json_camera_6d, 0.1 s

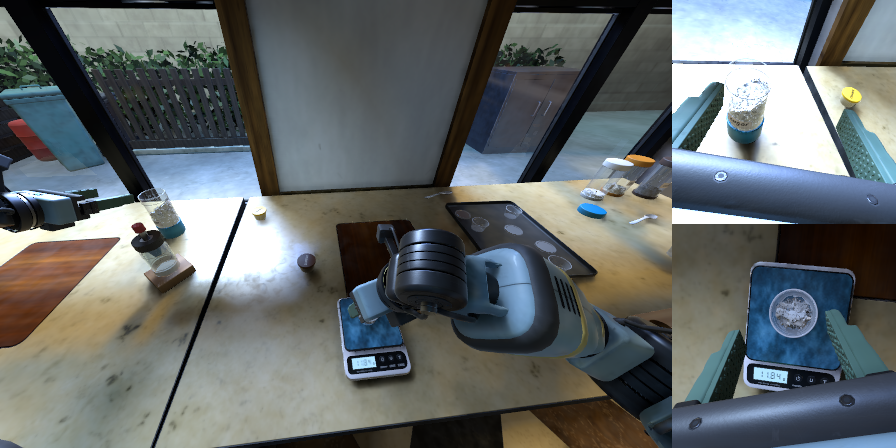R 67 151 423, -17 48 86, 92 -25 32, 68. L -525 -64 517, 21 -30 93, 97 15 -17, 96. Base. Head 7 39. Camera 496, 0 -78 -63
{"right": {"position": [0.067, 0.151, 0.423], "rotation": [-0.366, -0.840, 0.401, 0.915, -0.247, 0.319], "gripper": 0.068}, "left": {"position": [-0.525, -0.064, 0.517], "rotation": [0.082, -0.941, -0.328, 0.974, 0.145, -0.175], "gripper": 0.096}, "base": [0.000, 0.000, 0.000], "head": [0.122, 0.681]}

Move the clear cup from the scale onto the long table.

{"right": {"position": [0.067, 0.151, 0.424], "rotation": [-0.365, -0.841, 0.400, 0.915, -0.246, 0.319], "gripper": 0.068}, "left": {"position": [-0.525, -0.063, 0.517], "rotation": [0.081, -0.941, -0.329, 0.974, 0.145, -0.175], "gripper": 0.096}, "base": [0.000, 0.000, 0.000], "head": [0.122, 0.682]}
